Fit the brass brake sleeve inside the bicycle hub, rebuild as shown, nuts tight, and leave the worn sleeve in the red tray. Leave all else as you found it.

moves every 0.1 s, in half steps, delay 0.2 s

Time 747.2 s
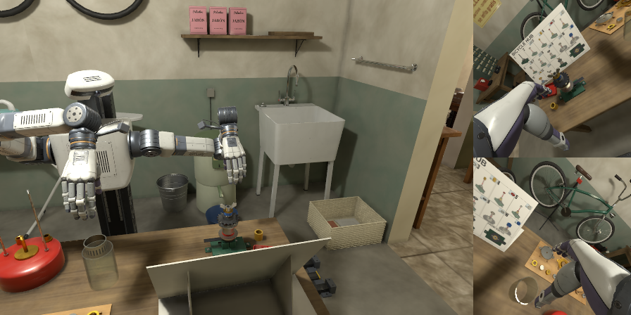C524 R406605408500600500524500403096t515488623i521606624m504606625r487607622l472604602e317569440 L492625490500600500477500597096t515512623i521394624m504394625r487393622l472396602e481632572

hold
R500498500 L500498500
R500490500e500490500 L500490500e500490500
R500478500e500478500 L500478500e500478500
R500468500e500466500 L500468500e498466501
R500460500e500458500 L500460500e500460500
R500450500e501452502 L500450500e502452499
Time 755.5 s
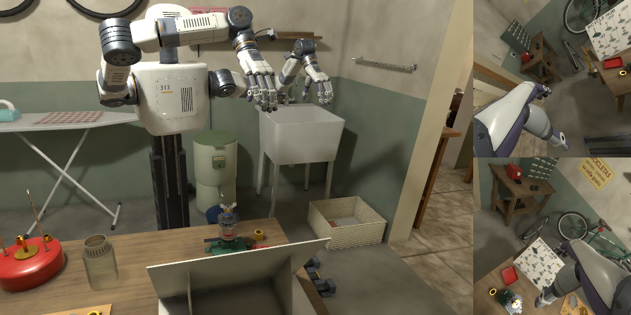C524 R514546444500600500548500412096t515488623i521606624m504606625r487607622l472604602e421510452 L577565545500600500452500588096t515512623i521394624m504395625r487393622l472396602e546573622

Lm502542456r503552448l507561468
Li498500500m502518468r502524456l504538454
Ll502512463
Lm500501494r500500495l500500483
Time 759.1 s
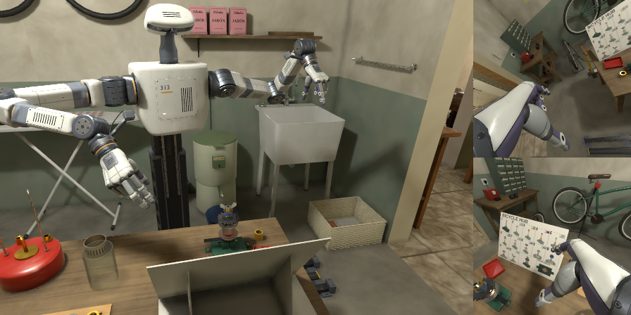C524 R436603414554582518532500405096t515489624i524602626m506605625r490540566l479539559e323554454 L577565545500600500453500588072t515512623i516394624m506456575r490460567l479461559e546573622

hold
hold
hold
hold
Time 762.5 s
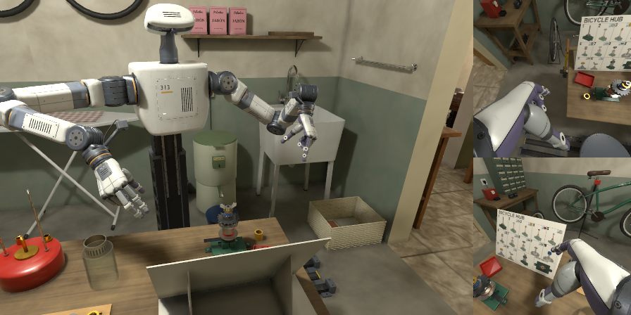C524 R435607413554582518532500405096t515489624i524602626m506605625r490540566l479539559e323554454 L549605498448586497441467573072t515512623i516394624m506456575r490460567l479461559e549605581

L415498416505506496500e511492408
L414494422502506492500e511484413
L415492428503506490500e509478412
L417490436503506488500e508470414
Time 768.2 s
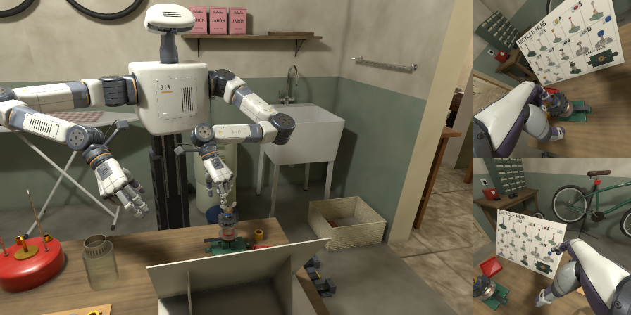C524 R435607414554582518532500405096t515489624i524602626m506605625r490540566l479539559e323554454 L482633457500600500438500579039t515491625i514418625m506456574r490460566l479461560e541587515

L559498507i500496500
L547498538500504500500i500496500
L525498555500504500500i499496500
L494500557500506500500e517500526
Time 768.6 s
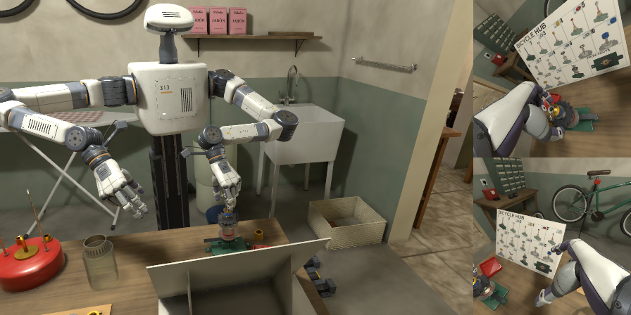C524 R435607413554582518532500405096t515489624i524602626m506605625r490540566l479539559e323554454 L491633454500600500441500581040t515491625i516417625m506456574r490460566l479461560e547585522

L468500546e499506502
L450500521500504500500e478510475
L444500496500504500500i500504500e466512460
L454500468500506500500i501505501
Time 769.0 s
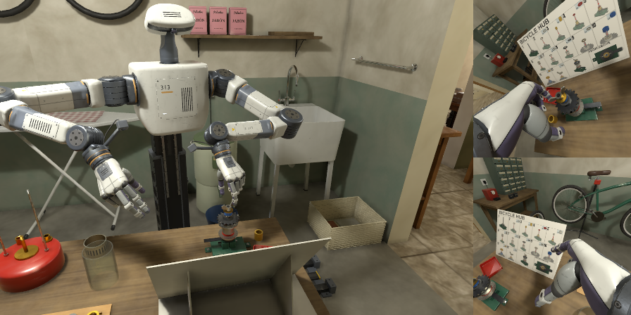C524 R435607413554582518532500405096t515489624i524602626m506605625r490540566l479539559e323554454 L489632464500600500443500582043t515491625i514411625m506456574r490460566l479461560e548586524

L475500449500506500500i502505501
L504500444502506501500i502505501
L530500450502506501500i503502500
L552500473500506500500
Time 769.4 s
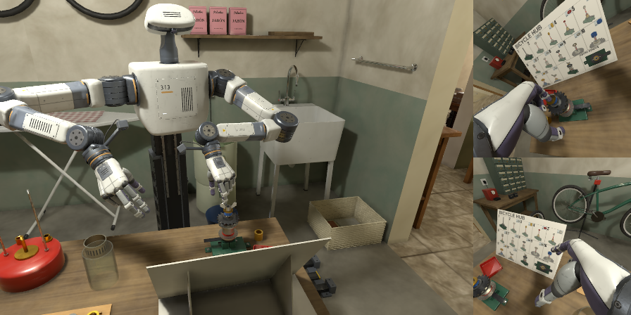C524 R435607414554582518532500405096t515489624i524602626m506605625r490540566l479539559e323554454 L483632458500600500446500584039t515491625i514418626m506456574r490460566l479461560e543587518

L560500501i501497500e541482541
L550498533500504500500i499495500
L532498552500504500500
L498500557500504500500i498497499
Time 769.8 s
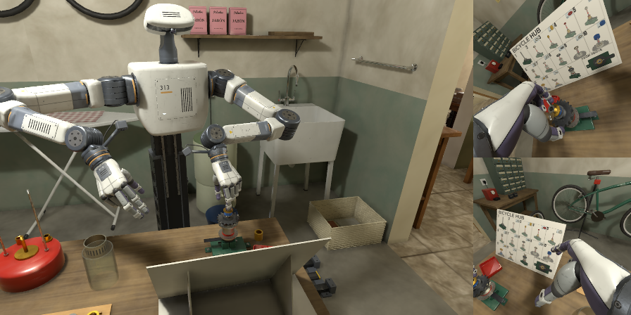C524 R435607413554582518532500405096t515489624i524602626m506605625r490540566l479539559e323554455 L491632454500600500449500586038t515491625i517419626m506456574r490460566l479461560e549584524

L473500549500504500500
L449500525500504500500
L444500499500506500500e470508461
L452500471i500504500
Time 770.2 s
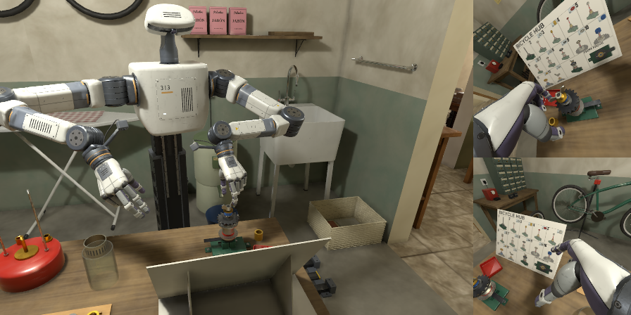C524 R435607413554582518532500405096t515489624i524602626m506605625r490540566l479539559e323554454 L491632464500600500451500587042t515491625i515412625m506456574r490460566l479461560e551585527

L471498452500506500500i501504501
L497498444i502504501
L522500448500506500500i503502501
L549500469500506500500i502499500
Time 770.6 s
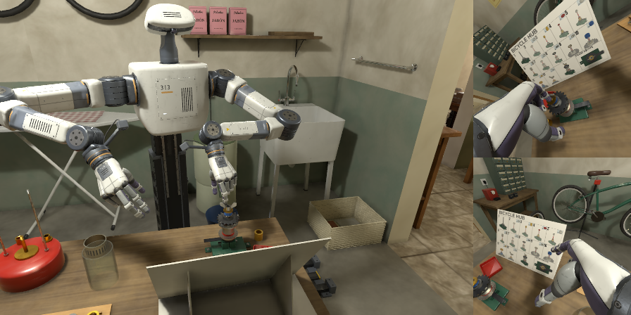C524 R435607414554582518532500405096t515489624i524602626m506605625r490540566l479539559e323554454 L483632459500600500454500589039t515491625i513418625m506456574r490460566l479461560e546586520

L560500497500506500500i501497500e538480542
L553500528499504502500i500496500e541482553
L535500547500504500500i499495500
L505500557500504500500i498496500
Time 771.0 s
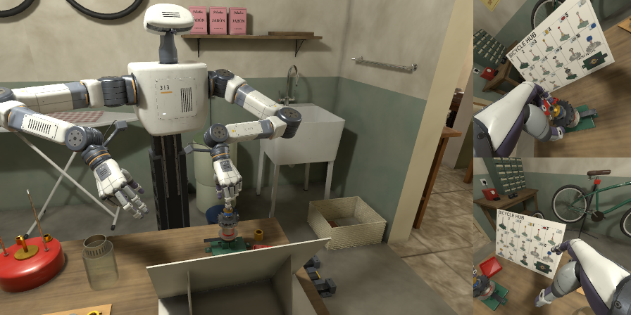C524 R435607413554582518532500405096t515489624i524602626m506605625r490540566l479539559e323554455 L491632454500600500457500590038t515491625i517419626m506456574r490460566l479461560e551582526

L478500552500504500500
L454500530502504501500i499501500
L445500506502504501500i499504500
L449500476500506500500i500506500
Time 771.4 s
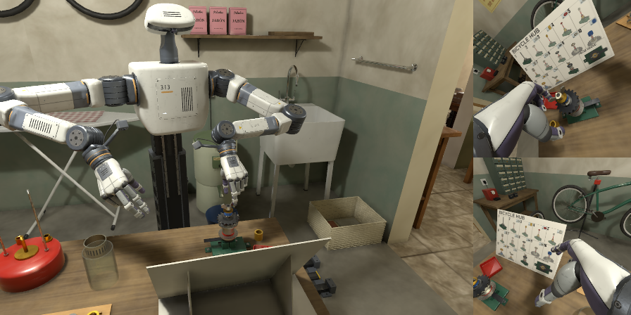C524 R435607413554582518532500405096t515489624i524602626m506605625r490540566l479539559e323554454 L492632464500600499460500592043t515491625i515410625m506456574r490460566l479461560e553583530

L467500454500506500500i501506500
L494498445500506500500i503506500e487488471
L519500446500506500500i503502500
L543500463500506500500
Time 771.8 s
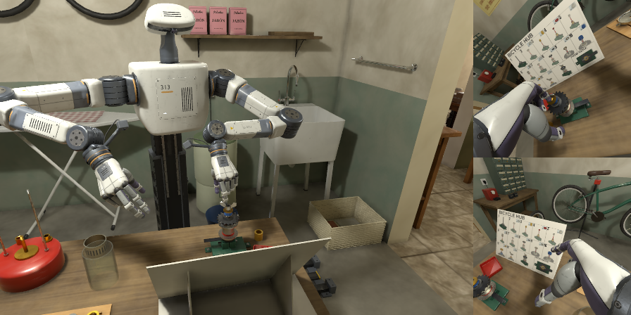C524 R435607414554582518532500405096t515489624i524602626m506605625r490540566l479539559e323554454 L484632460500600500462500593039t515491625i513418625m506456574r490460566l479461560e548585523

L558500489500506500500i501496500
L556498523i500495500
L540498545500504500500i499495500
L511500556500504500500i499496500
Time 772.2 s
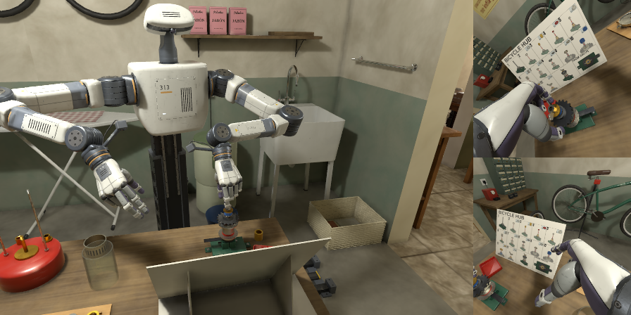C524 R435607413554582518532500405096t515489624i524602626m506605625r490540566l479539559e323554455 L492632454500600500466500594038t515491625i517419625m506456574r490460566l479461560e553582528

L484500553500504500500i498499500e511500521
L458500535500504500500e493506489
L444500511502504501500i499504501e478508463
L447500480502506501500i500506501
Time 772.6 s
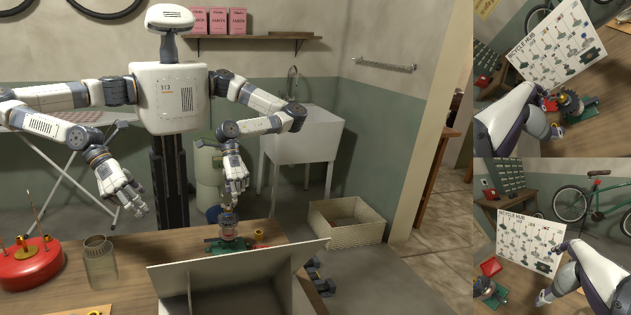C524 R435607413554582518532500405096t515489624i524602626m506605625r490540566l479539559e323554454 L493631464500600499469500595043t515491625i515411625m506456574r490460566l479461560e555582533

L460500457
L488500446500506500500i502506500
L514500446500506500500i502502500
L544500461500506500500i502500500
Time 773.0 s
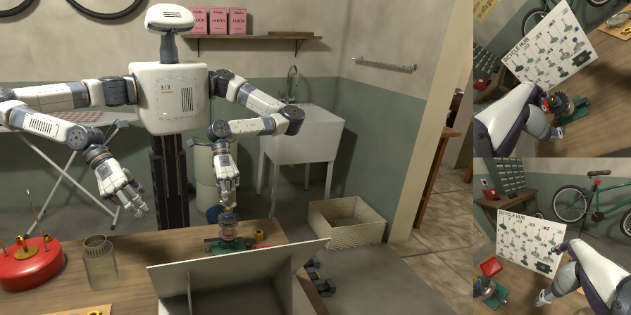C524 R435607414554582518532500405096t515489624i524602626m506605625r490540566l479539559e323554454 L485631461500600500471500596040t515491625i513417626m506456574r490460566l479461560e550583525

L557498488500506500500i500498500
L556498520
L539498536499504502500t500496500i499503500e532486552
L517504518i500504500e517490526
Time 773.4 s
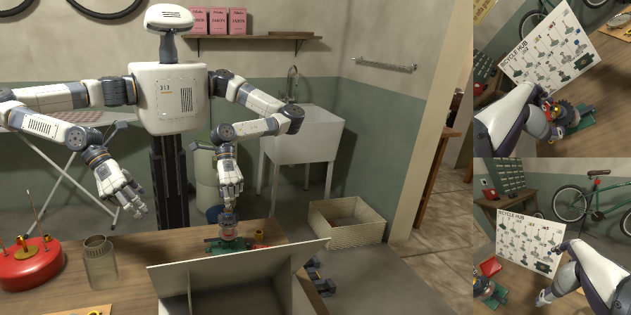C524 R435607413554582518532500405096t515489624i524602626m506605625r490540566l479539559e323554454 L493631455500600500475500597039t515491625i515417626m506456574r490460566l479461560e554580530

L500508484t500490500i500505500
L488512462t500496500i500505500
L482512461t500492500i500505500
L483508471t500497500i500506500
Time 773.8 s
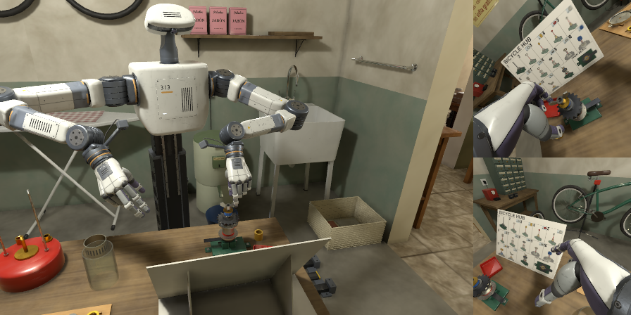C524 R435607414554582518532500405096t515489624i524602626m506605625r490540566l479539559e323554454 L496632456499600500476500597031t515484625i515421626m506456574r490460566l479461560e555580532

L487504483t500496500i500506500
L492500493t500499500i500502500
L497500498t501488498i501512498m500500499r500500499l500500499
Lt500497500i500502500m500501500r500500501l501500500
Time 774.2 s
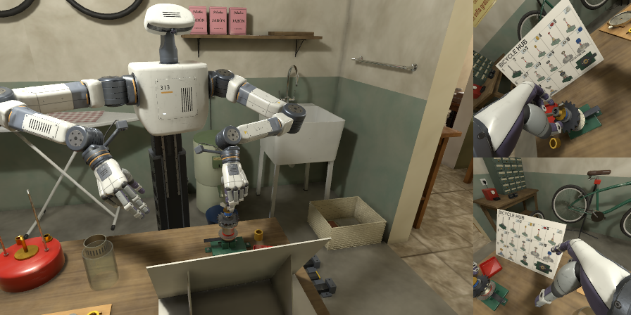C524 R435607413554582518532500405096t515489624i524602626m506605625r490540566l479539559e323554454 L493634451499600500476500597023t515480625i515428626m506456574r490460566l479461560e552581528

Lt501489497i501513497m500500499r500500499l500500499
Lt499504501i499496501m500500501r500500501l501500500
Lt500504501
Li499493501
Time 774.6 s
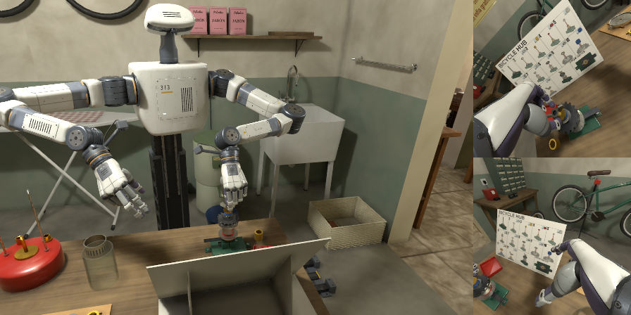C524 R435607413554582518532500405096t515489624i524602626m506605625r490540566l479539559e323554454 L493634451499600500476500597010t516471623i516436624m506456574r490460566l479461559e552581527

Lt500502500
hold
hold
hold
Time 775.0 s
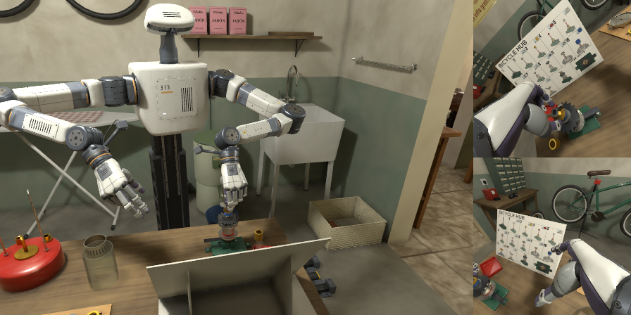C524 R435607413554582518532500405096t515489624i524602626m506605625r490540566l479539559e323554454 L493634451499600500476500597019t515477624i515430625m506456575r490460566l479461559e552581528

hold
L501502498t500495500i501509500
hold
Lt500495500i500505500
L500502500t500496500i500503500
Lt500496500
Lt500500499i500501500
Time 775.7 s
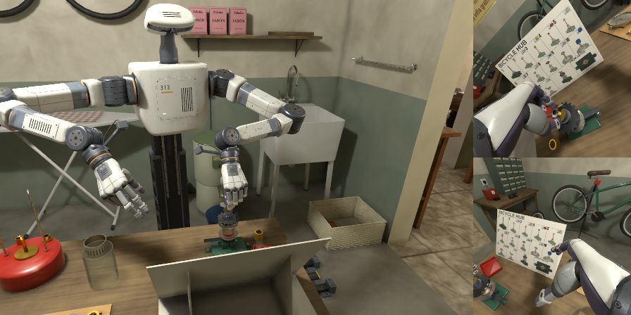C524 R435607413554582518532500405096t515489624i524602626m506605625r490540566l479539559e323554454 L493634451499600500476500597010t515472624i516437625m506456575r490460566l479461559e552581528

L500500500t500496499i500505499m500500498r500500499l500500499
Lt501493498i501507498m500500497r500500497l500500497
Lt501495499i501505498m500500497
Lt501493499i501506498m500500497r500500497
Lm500500497r500500497l500500498
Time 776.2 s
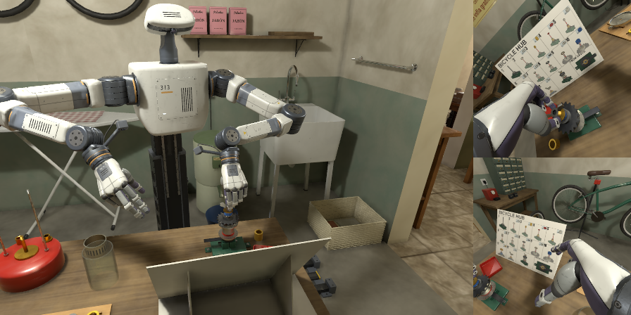C524 R435607413554582518532500405096t515489624i524602626m506605625r490540566l479539559e323554454 L493634451499600500476500597008t515470624i516440625m506456573r490460564l479461558e552581528

Lm500500497l501499498
Lm500500497r500500497l501499498
hold
Lm500500497r500499498l500499498
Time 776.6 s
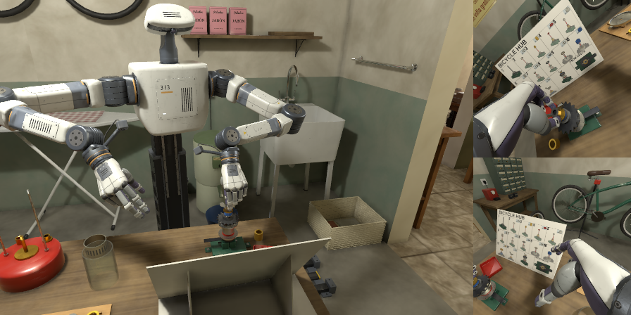C524 R435607413554582518532500405096t515489624i524602626m506605625r490540566l479539559e323554454 L493634451499600500476500597007t515470624i516439625m506456568r490460560l479460555e552581528

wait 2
L500498500m500500499r500499499
hold
L500496500
L500498500500498500500
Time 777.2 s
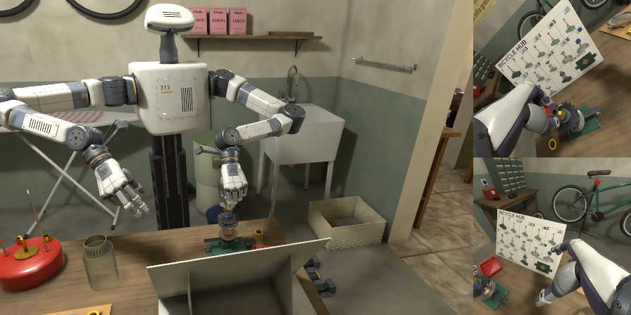C524 R435607413554582518532500405096t515489624i524602626m506605625r490540566l479539559e323554454 L493634451499600500476500597007t515470624i516439625m506456566r490459559l479459553e552581528

L500498500498486499500
L498498499500470500500
L498498499500460500500
L498496499501460498500
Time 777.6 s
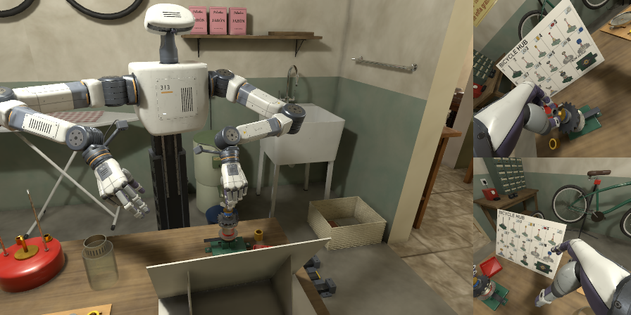C524 R435607413554582518532500405096t515489624i524602626m506605625r490540566l479539559e323554454 L493633451500600500471500596007t515470624i516439625m506456565r490458558l479459553e551582526

L500490500501474498500t500493498i501507498m500500499r499499499
L497480501t500491498i501508498r499499498l500500499e495490485
L486468501t501490497i502510497m500499498e496484484
L465462504500500500500t501492498i501507498r500499498l500499499e484488472
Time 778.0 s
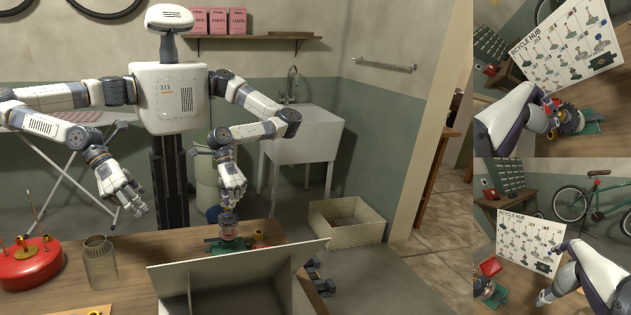C524 R435607413554582518532500405096t515489624i524602626m506605625r490540566l479539559e323554454 L493632451500600500451500587007t515470624i516440625m506456565r490458558l479459553e548584522

L430472507500498500500t501495499i501505499e464500452
L405494510500496500500m500500501r500500501e443514440
L399532512l500501501e431532444
L414568511500496500500t500493498i500507498m500501501e435548465
